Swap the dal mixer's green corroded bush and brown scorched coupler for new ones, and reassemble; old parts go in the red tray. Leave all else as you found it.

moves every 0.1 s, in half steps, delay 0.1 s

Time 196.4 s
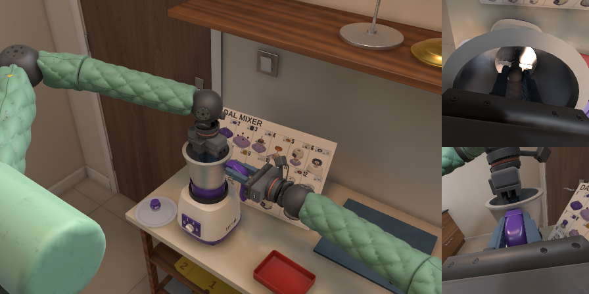C538 R503688471421500561561500579029e607662329 L487700484500600500587500450025e363622495

L499496496500392500500e519482496
L499494496500392500500
L500494497500390500500e519480496
L500492497500394500500
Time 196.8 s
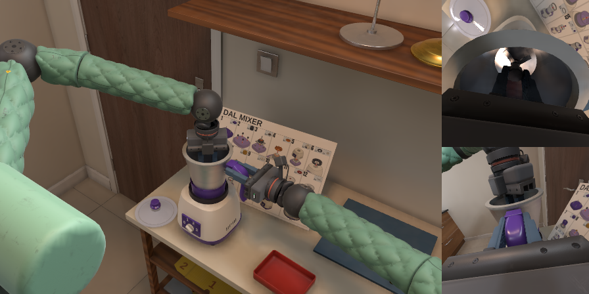C538 R503688471421500561561500579029e607662329 L487700484500600500597500526025e363617494

L499492496500392500500e521478495
L499494496500424500500e519486496
L500494497500466500500
hold
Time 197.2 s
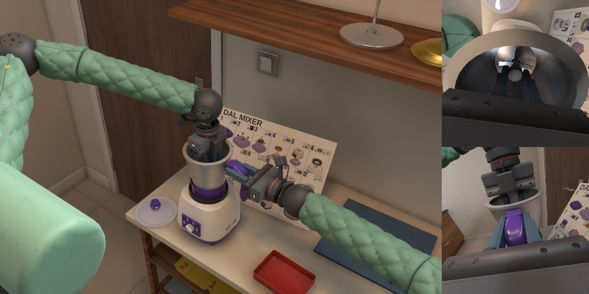C538 R503688471421500561561500579029e607662329 L487700484500600500562500578025e364613492

hold
L499488498
L499478498
L499466496
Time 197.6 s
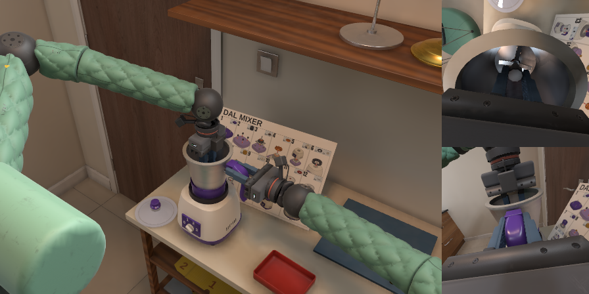C538 R503688471421500561561500579029e607662329 L487698484500600500561500579025e364613492

L499456496
L500438497e507480493
L499420498e509472489
L500406497e506470488
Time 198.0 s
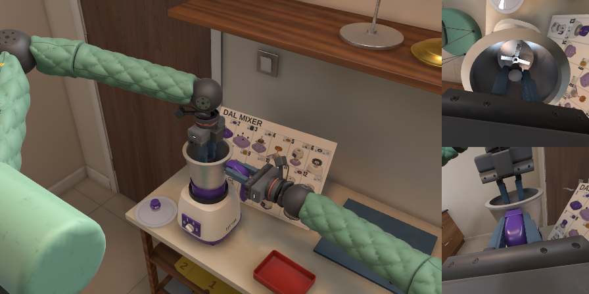C538 R503688471421500561561500579029e607662329 L487688484500600500561500579025e362608490

L499408498500502500500e507476490
L493416510500512500500
L484432526500522500500
L469458554500536500500
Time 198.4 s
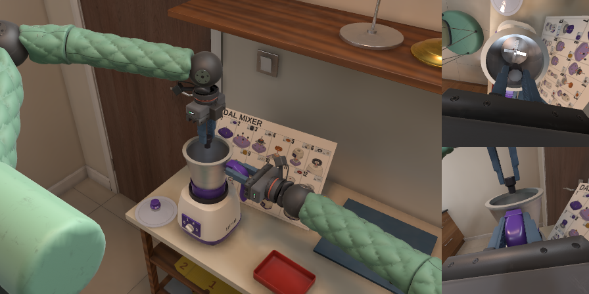C538 R503688471421500561561500579029e607662329 L486670486500600500566500575025e358604487

L460488578501550502500e479534512
L459520588501560502500e483546517
L466542590500570500500e490552520
L473562583500576500500e497560524
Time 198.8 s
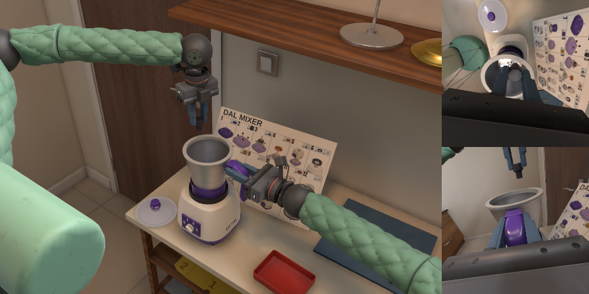C538 R503688471421500561561500579029e607662329 L479670502500600500589500546025e351613489

L480572578502582499500e505558524
L482578572503586500500e509558523
L488580565503586500500e516556523
L490586561500590500500e521554522
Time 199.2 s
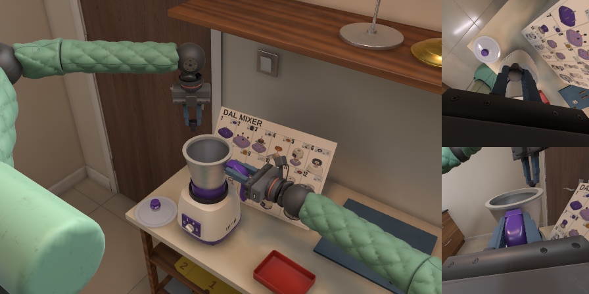C538 R503688471421500561561500579029e607662329 L474686519500600500599500487025e350624493

L491590560500592500500e522554521
L493592556502590499500e527554520
L496592552502590499500e531554520
L498592548502586499500e536550519
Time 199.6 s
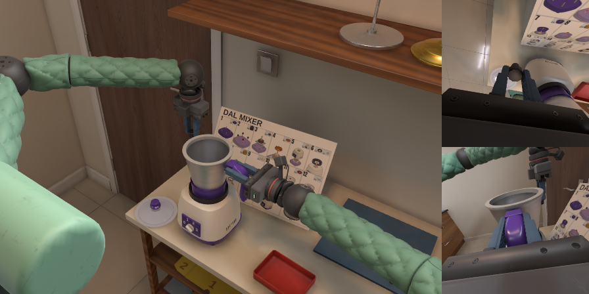C538 R503688471421500561561500579029e607662329 L472709534500600499564500423025e352635497

L499596547502586499500e538554519
L501598543500580500500e543554519
L502598540500572500500e547556518
L504598537502566499500e549556517
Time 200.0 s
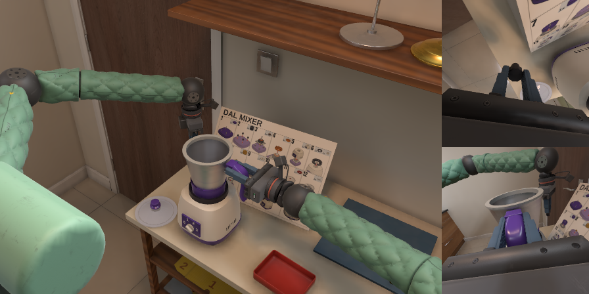C538 R503688471421500561561500579029e607662329 L472728543500600499517499401025e357645500

L504594534502558499500e546552514
L503580525502544499500e545546512
L502562513503530500500e535538507
L502540503503516500500e532530507
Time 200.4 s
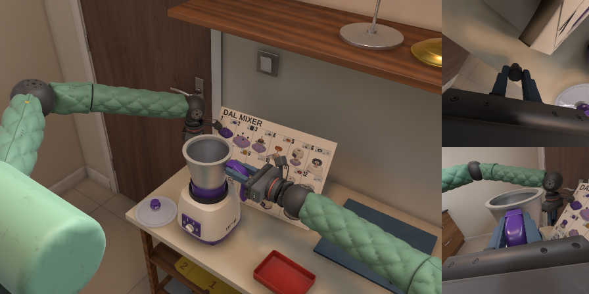C538 R503688471421500561561500579029e607662329 L473747550500600499479499402025e362653501

L502524499e525520504
L500514497
L499508496500500500500
L500502497
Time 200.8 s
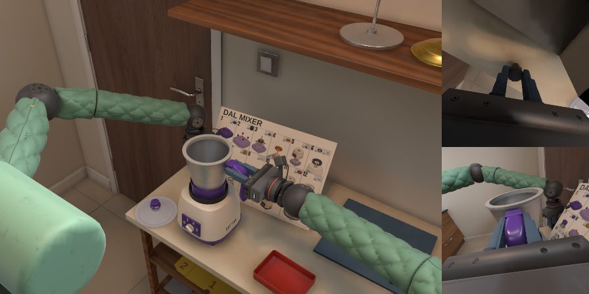C538 R503688471421500561561500579029e607662329 L473753550500600500475500403025e363655502

hold
hold
hold
L500498497500500500517
hold
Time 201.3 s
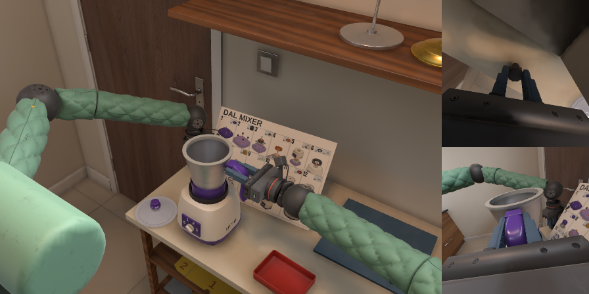C538 R503688471421500561561500579029e607662329 L473754550500600500475500403025e363656502

hold
hold
hold
L498494497
hold
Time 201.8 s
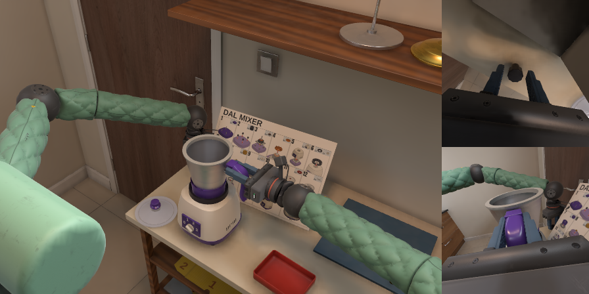C538 R503688471421500561561500579029e607662329 L473754550500600500475500403042e363656502

hold
hold
R500492497
R500486497
R499476496
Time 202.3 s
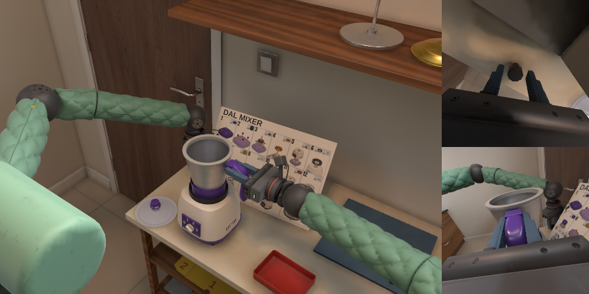C538 R503687472421501561561500579029e607660329 L473754550500600500475500403042e363656502

R499470496
R499460496
R500454497 L500494497
R502450496502500503500 L500482497
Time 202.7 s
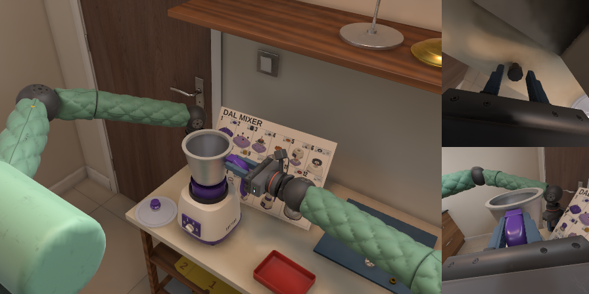C538 R503680471421501561561500579029e607656328 L473754550500600500475500403042e363656502

R504452495 L501468494
R512460489 L503446483500492500500
R523468481 L506426471500482500500e503474498
R539480472 L511412450502472499500e503466498
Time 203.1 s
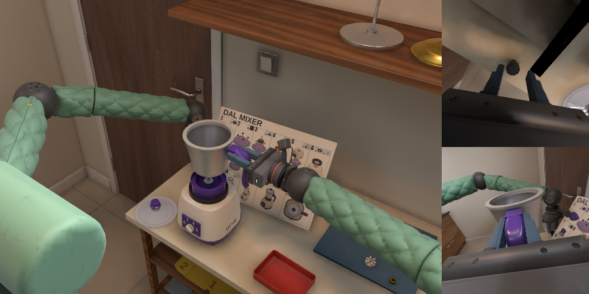C538 R506673470421500561561500579029e608651325 L474744548500600500481500402042e360651501

R551492468e507488468 L513412432500464500503e502464496
R563504465e508492463 L516416420500456500500e505468497
R568518464e508504460 L516420415498452501500e508466497
R567528467e509514464 L516426412498448501500e512468496
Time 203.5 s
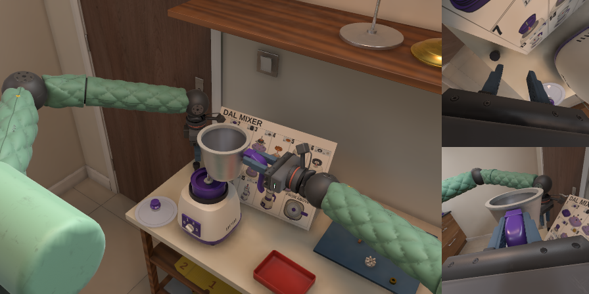C538 R518674463421500561561500579029e609648314 L477727532500600500511500401045e357643499

R565536471e507520468 L519426410500446500500e515466497
R560542474500500500500e505526477 L519432410500446500500e518468497
R557548477 L520434407498446501500e520468498
R555554481 L519436403497446500500e525466497
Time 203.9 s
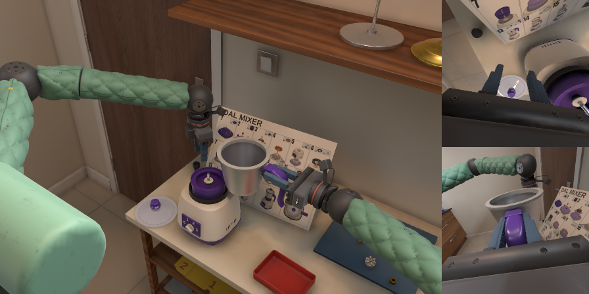C538 R531684458421501561561501579029e611650307 L481712514500600501549501413045e356634498

R550560484 L520440400499450498500
R543562489502502499500 L520448400500456500500
R540568494 L520456400498462501500
R533570498e500536520 L516472415498472501500e536476499
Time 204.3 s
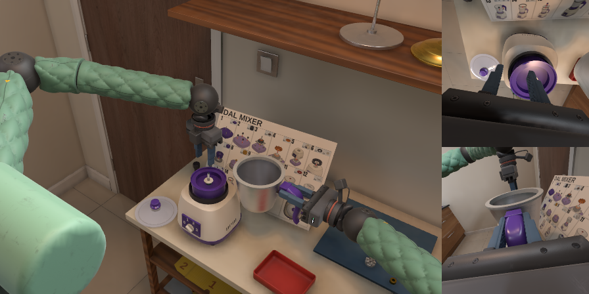C538 R542698456421502562562500579029e612658304 L485702493500600501574500433045e360627496

R527572500e498536528 L512488437500480500500e530484501
R521574505500500500500e498542531 L505496462e528494502
R516576508e496550532 L500500480499496498500e520502503
R510574510e496550535
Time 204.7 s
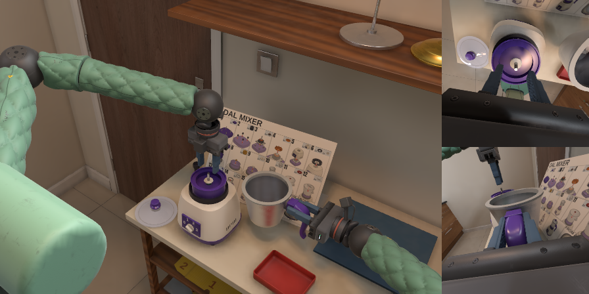C538 R547715457421503561561500579029e611664307 L487701484500600501580500440045e362624496

R504568509e494550536 L498498497
R501560509e493548535
R499546506e494538529
R500534503500500500500e494530526
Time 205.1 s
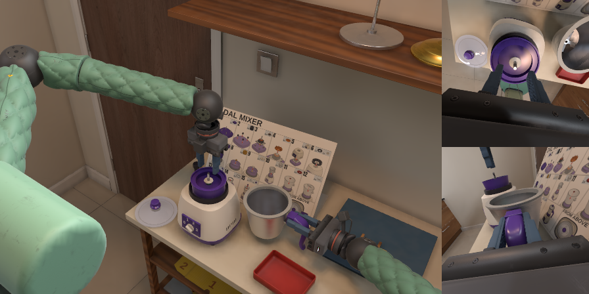C538 R548730459421503562562500579029e611672311 L487701484500600500580500440045e362623496

R497524500e495526521
R497514500e496520518
R497514500e496520518
R499510498e496520518
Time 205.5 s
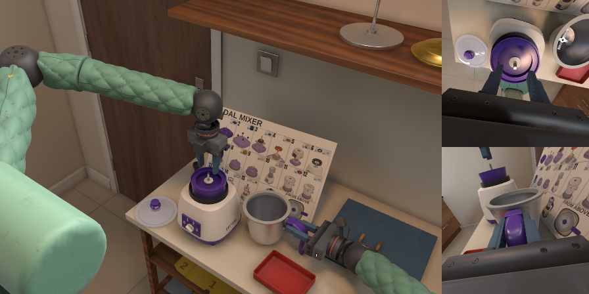C538 R548734459421504561561500579029e610675313 L487701484500600500580500440045e362624496

R499506498e496518515
Re496516515
hold
hold
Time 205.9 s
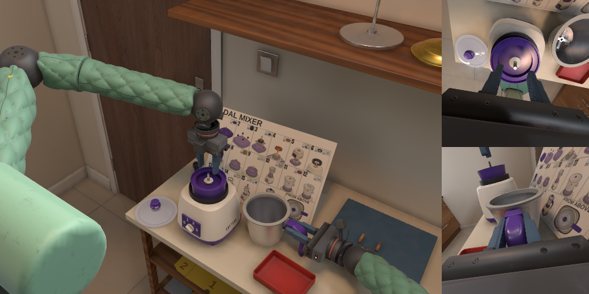C538 R548735459421503561562500579029e610676313 L487701484500600500580500440045e362624496

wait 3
L497498500
hold
hold
L499496498
hold
hold
R499498498500500500531
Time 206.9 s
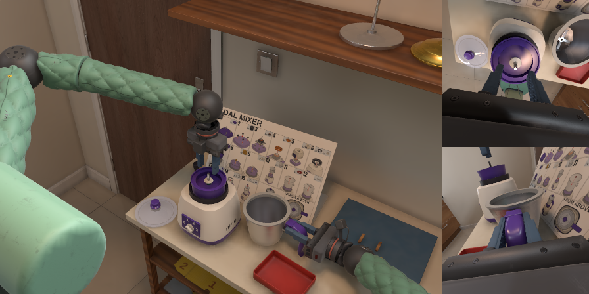C538 R548735459421503561562500579029e610676313 L487701484500600500580500440045e362624496

hold
hold
hold
hold
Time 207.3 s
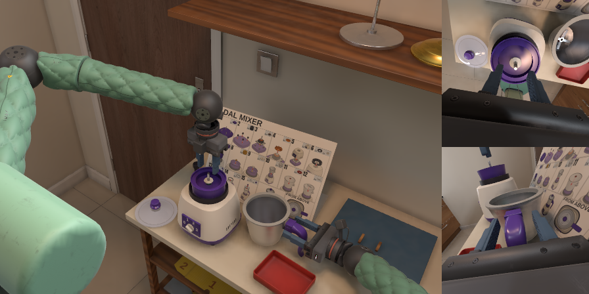C538 R548735459421503561562500579060e610676313 L487701484500600500580500440045e362624496

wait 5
R497498500
hold
hold
hold
R500484497
R502470496
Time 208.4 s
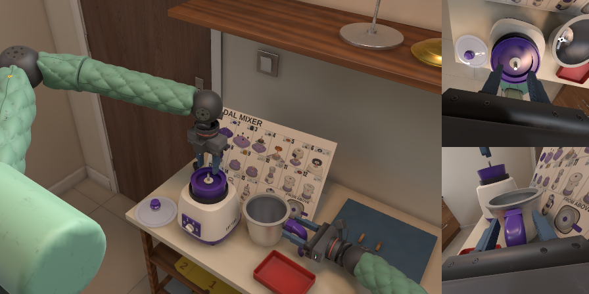C538 R548734459421503561562500579060e610676313 L487701484500600500580500440045e362624496

R505454494
R504442492
R494438499
R476440507499500498536e498472518
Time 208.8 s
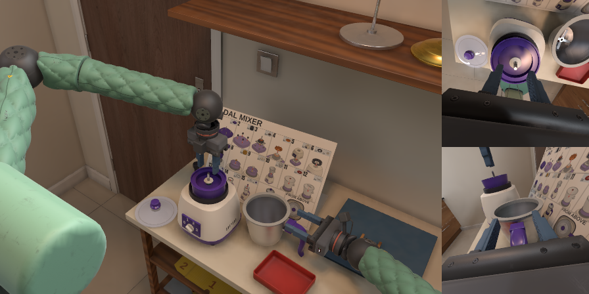C538 R548722459421503562562500579060e611671310 L487701484500600500580500440045e362624496

R446446521e496472540
R422452531
R405460536497498500500
R405454538499500498500e488490563
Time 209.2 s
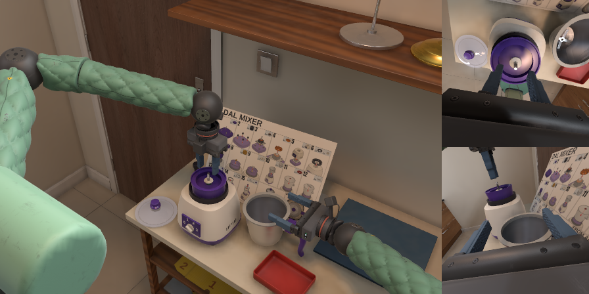C538 R534714465421505561561500579096e610666317 L487701484500600500580500440045e362625496

R405464536499500498500e486494566
R403466537499500498500e482500574
R405468536499500498500e481502573
R405464536499500498500 L500498500
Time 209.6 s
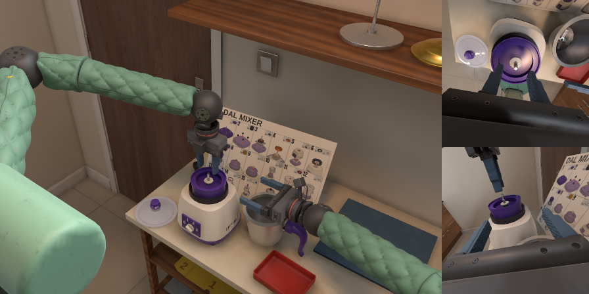C538 R514707473421506561561500579096e607664329 L487701484500600500580500440045e362624496

R403466537499500498500 L500508497
R405470538499500498500 L500520497
R413476533e470508575 L500524497
R422486529e473508566 L500526497
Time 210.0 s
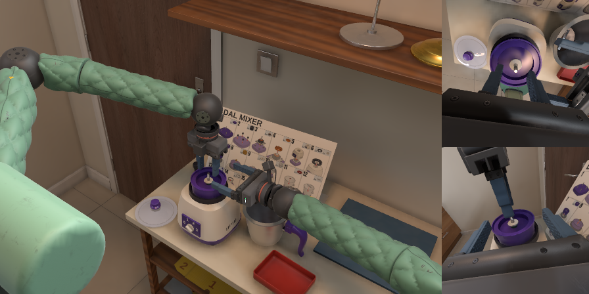C538 R494701482421508561561500579096e602665344 L487705484500600500580500440045e363626496

R442506519e479520549 L499524496
R467522509499500498500e483536534 L499522496
R490522503e492530516 L502514496
R498524497e492526513 L504516495
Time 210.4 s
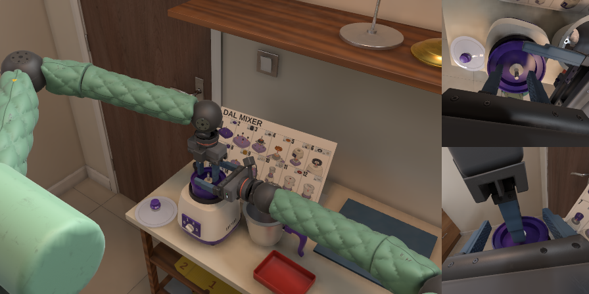C538 R486704485421509561561500579096e599670350 L487710484500600500580500440045e364628497

R501520494e494520509 L499516496
R500508497e496510508 L499508498
R500502497e496506508 L499504498
Re496504508
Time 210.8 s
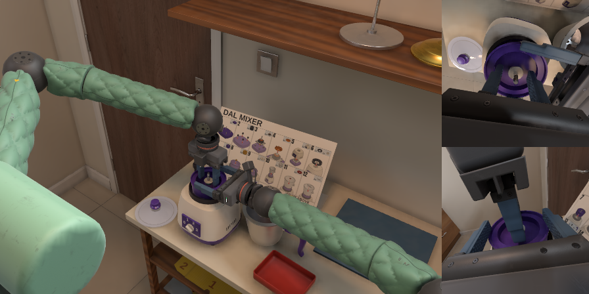C538 R485708485421509561561501579096e599672350 L487713484500600500580500440045e364629497

Re496502508
R500498497e497498507 L499496496501500502460
Re497500507 L499496496501500502460
Re497498507 L500496497500500500460
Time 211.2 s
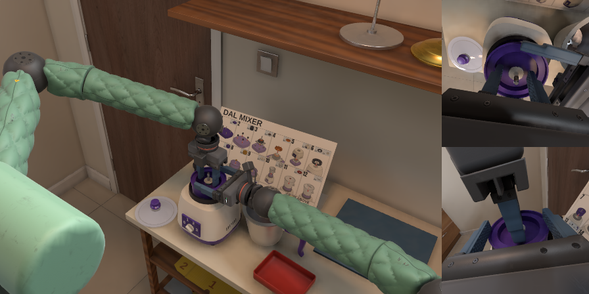C538 R486708485421509561561501579096e599672350 L487713484500600500580500440032e364629497

L500498497500500500468
hold
hold
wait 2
L500490497
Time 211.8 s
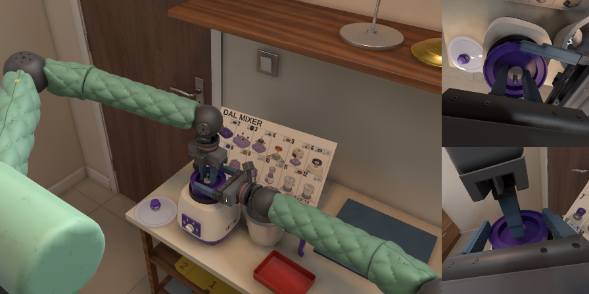C538 R485708485421509561561501579096e599672350 L487713484500600500580500440026e364629497

L500484497
L500476497
L500472497
L499470496
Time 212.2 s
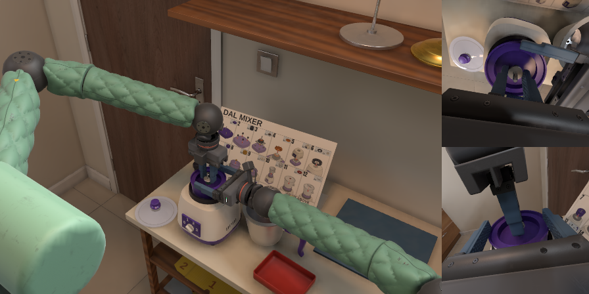C538 R486708485421509561561500579096e599672350 L487710484500600500580500440026e364628497

L501470494
L502466496
L500468497
L500470497
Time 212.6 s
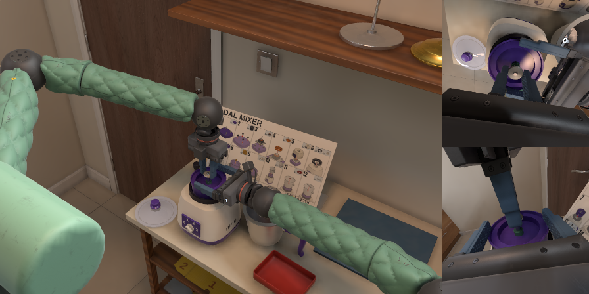C538 R486708485421509561561500579096e599672350 L487705484500600500580500440026e363626497

L500474497e512492499
L500480497e514494500
Le511500502
L500496497
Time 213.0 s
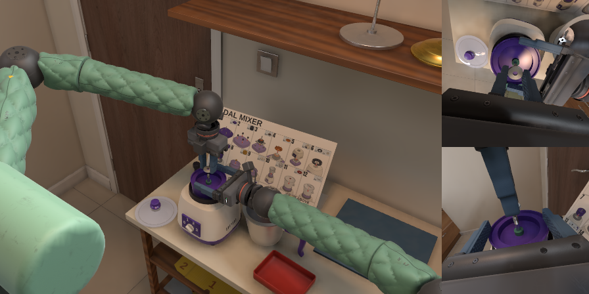C538 R486708485421509561561501579096e599672350 L487701484500600500580500440026e363624496

hold
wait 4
L501496494
hold
hold
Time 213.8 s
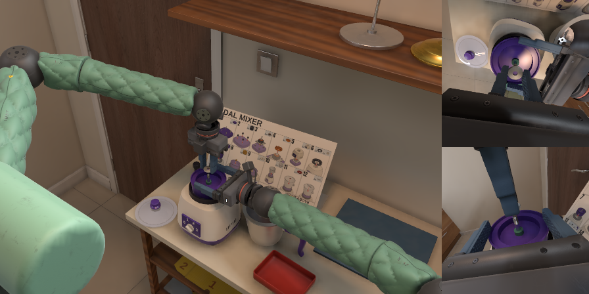C538 R486708485421509561561501579096e599672350 L487701484500600500580500440026e363624496

hold
L489496498
L474496499
L452498498
L430498498
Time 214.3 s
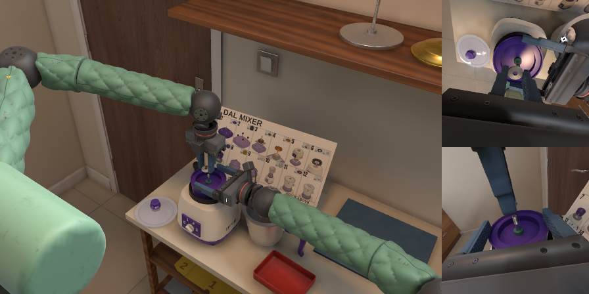C538 R486708485421509561561501579096e599672350 L484701484500600500580500440026e357625495

L411496499e425520487
L402496501e414522483
R502490496 L404496500498500501500e412526479
R505480494 L411496499e419530479
